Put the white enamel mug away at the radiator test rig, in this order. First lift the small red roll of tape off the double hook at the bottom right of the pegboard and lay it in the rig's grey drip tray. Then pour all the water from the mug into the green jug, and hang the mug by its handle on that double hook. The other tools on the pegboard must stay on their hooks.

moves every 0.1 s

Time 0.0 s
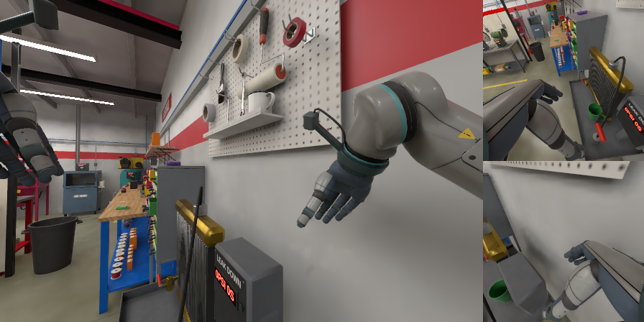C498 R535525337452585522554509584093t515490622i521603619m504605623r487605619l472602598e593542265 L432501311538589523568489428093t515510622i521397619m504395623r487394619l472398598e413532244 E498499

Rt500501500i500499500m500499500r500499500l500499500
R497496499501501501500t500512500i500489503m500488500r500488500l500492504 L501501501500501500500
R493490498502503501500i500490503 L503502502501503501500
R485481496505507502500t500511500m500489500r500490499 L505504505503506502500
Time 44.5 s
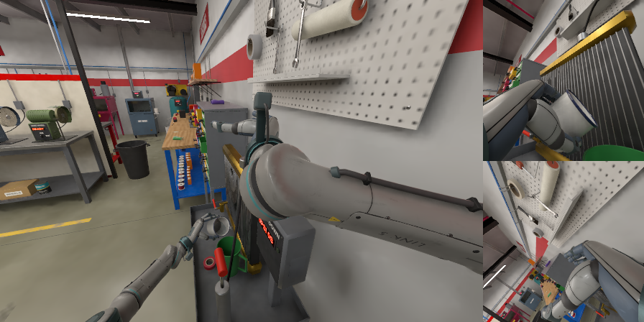C523 R498516347433491574574495567093t516490622i522603619m504605623r487605620l472602598e590545270 L470651411582535546500579439074t516498623i520408622m503409623r487411619l472414605e424623298 E511523

L501499499506500505500
L501499498506500505500l500501500
L501498498506500506500
L501498498506500506500i500521501l500501500
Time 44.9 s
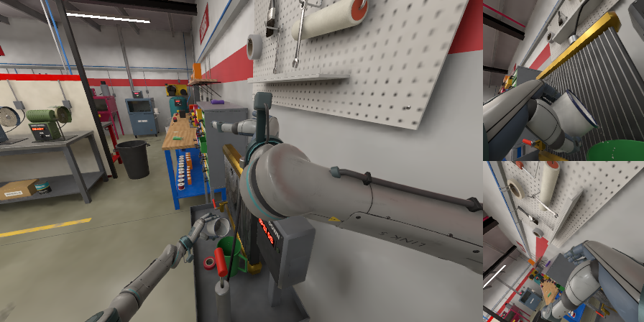C523 R498516347433491574574495567093t516490622i521603619m504605623r487605620l472602598e590545270 L470651411578538549493584446074t516498623i520408622m503409623r487411619l472414605e424623298 E511523

L502498498506500505500l500497499
L502498498506500505500
L501498498507500505500l500496499
L501498498507500506500
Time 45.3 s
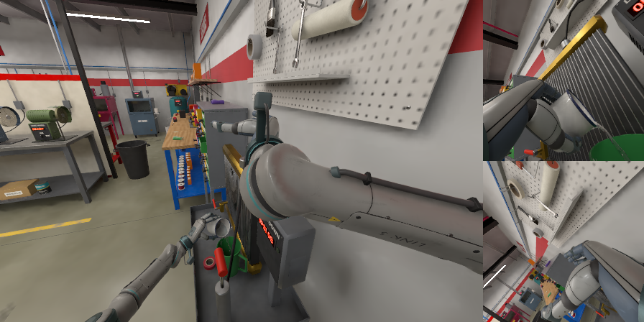C523 R498516347433491574574495567093t516490622i521603619m504605623r487605620l472602598e590545270 L470651410576539553487588454074t516498623i520408622m503409623r487411619l472410604e424624298 E511523

L502498497506500506500
L502498497506500505500
L502498497506500505500l500501501
L502498498506500506500
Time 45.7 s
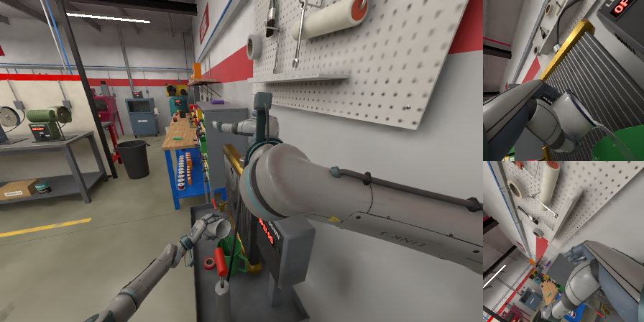C523 R498516347433491574574495567093t516490622i521603619m504605623r487605620l472602598e590545270 L471650409572540557479590463074t516498623i520408622m503409623r487411619l472410604e422624297 E511523

L502497497506500506500e493497500
L503497497507500505500l500502501
L503497497507500505500
L503497496506500506500
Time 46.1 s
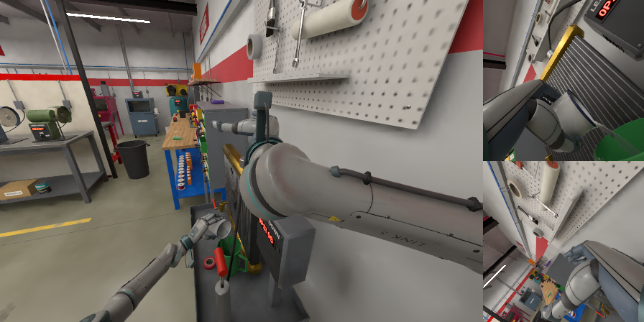C523 R498516347433491574574495567093t516490622i521603619m504605623r487605620l472602598e590545270 L473649408569540561471592472074t516498623i520408622m503409623r487411619l472412604e421623297 E511523

L503498496506500506500
L503498496506500506500l500502501
L503498496507500506500
L504497495509500507500
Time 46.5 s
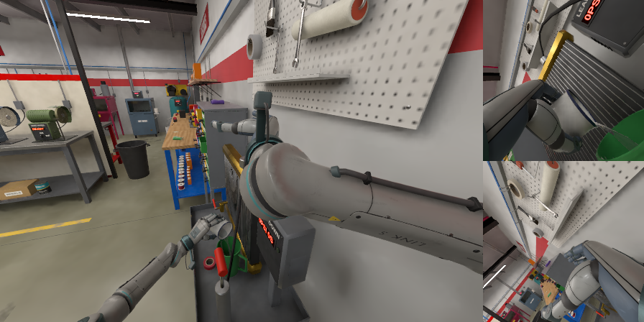C523 R498516347433491574574495567093t516490622i521603619m504605623r487605620l472602598e590545270 L473648407565540564464591480074t516498623i520408622m503409623r487411619l472413605e418623295 E511523

L505497494509500508500
L506497494510500509500l500502500
L506497493510500509500
L507498492510500510500l500499500
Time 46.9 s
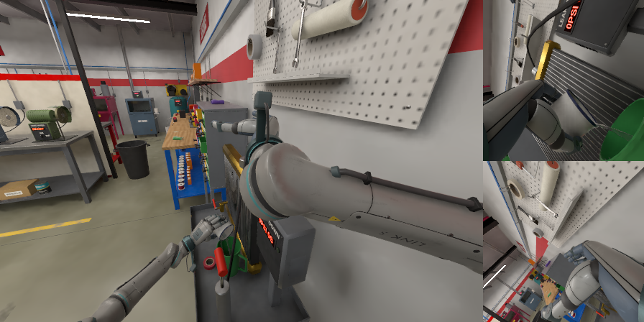C523 R498516347433491574574495567093t516490622i522603619m504605623r487605620l472602598e590545270 L476647404559538571450587494074t517498623i520408622m503409623r488411619l472415605e416623293 E511523

L507498492510500509500r500506500l500496499
L506498492510500509500
L506498493509500508500l500501500
L504498495507500506500
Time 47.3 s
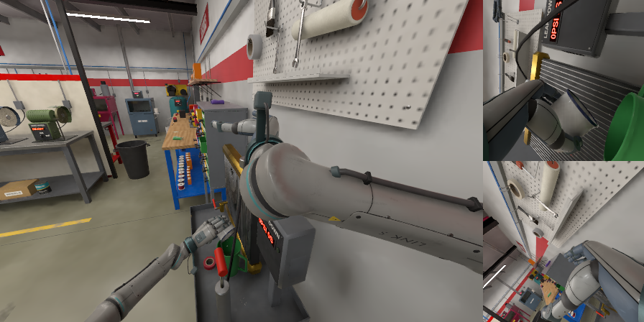C523 R498516347433491574574495567093t516490622i521603619m504605623r487605620l472602598e590545270 L479646401554536576440579506074t517498623i520408622m503409623r487411619l473413605e413623291 E511523

L503499497505501504500m501517498l499500500
L501499498l500497499
hold
hold
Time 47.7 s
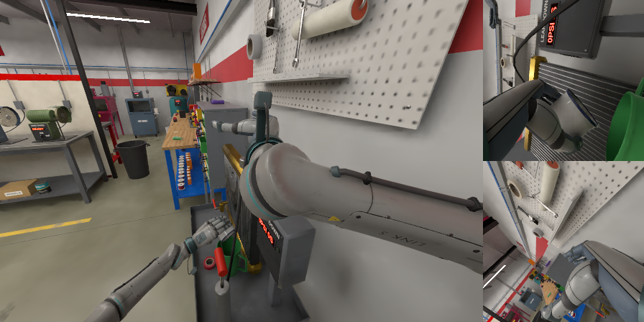C523 R498516347433491574574495567093t516490622i521603619m504605623r487605620l472602598e590545270 L479646400554535577438578509074t517498623i521408622m503409623r487411619l472411604e412623291 E511523

Ll500497499
hold
hold
hold
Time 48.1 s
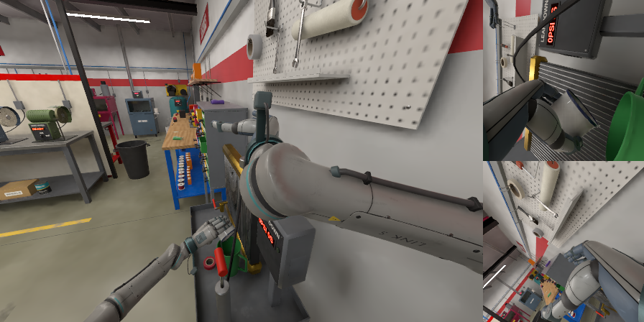C523 R498516347433491574574495567093t516490622i521603619m504605623r487605620l472602598e590545270 L479646400554535577438578509074t517498623i521408622m503409623r487411619l472408603e412623291 E511523

hold
hold
hold
hold
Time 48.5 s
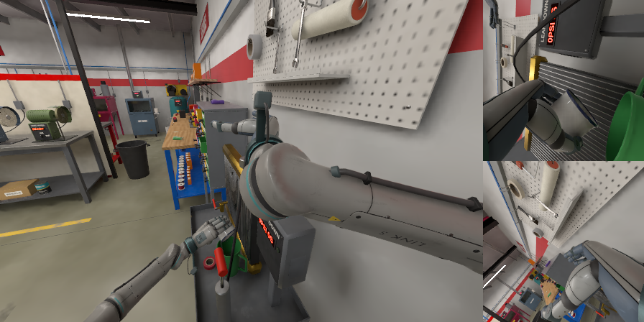C523 R498516347433491574574495567093t516490622i521603619m504605623r487605620l472602598e590545270 L479646400554535577438578509074t517498623i521408622m503409623r487411619l472408603e412623291 E511523

hold
hold
hold
hold
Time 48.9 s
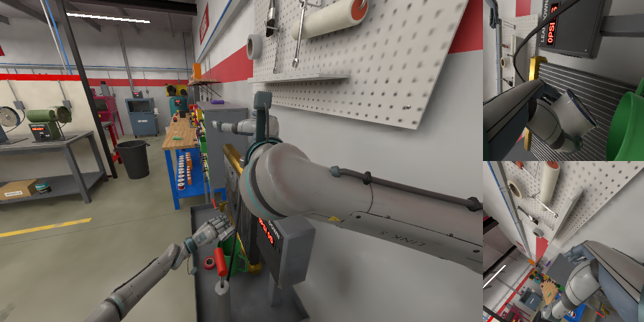C523 R498516347433491574574495567093t516490622i521603619m504605623r487605620l472602598e590545270 L479646400554535577438578509074t517498623i521408622m503409623r487411619l472408603e412623291 E511523

hold
hold
hold
hold
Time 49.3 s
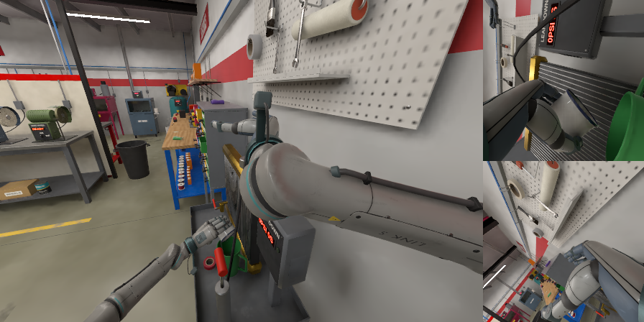C523 R498516347433491574574495567093t516490622i521603619m504605623r487605620l472602598e590545270 L479646400554535577438578509074t517498623i521408622m503409623r487411619l472408603e412623291 E511523

hold
hold
hold
hold
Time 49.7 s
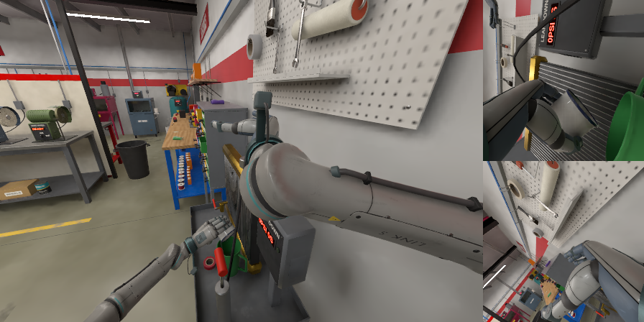C523 R498516347433491574574495567093t516490622i521603619m504605623r487605620l472602598e590545270 L479646400554535577438578509074t517498623i521408622m503409623r487411619l472408603e412623291 E511523

hold
hold
hold
hold
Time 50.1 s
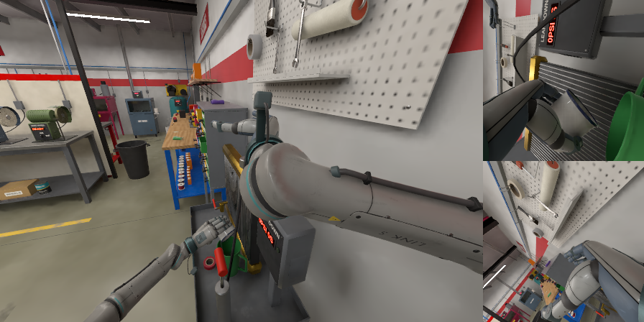C523 R498516347433491574574495567093t516490622i522603619m504605623r487605620l472602598e590545270 L479646400554535577438578509074t517498623i521408622m503409623r487411619l472408603e412623291 E511523

hold
hold
hold
hold
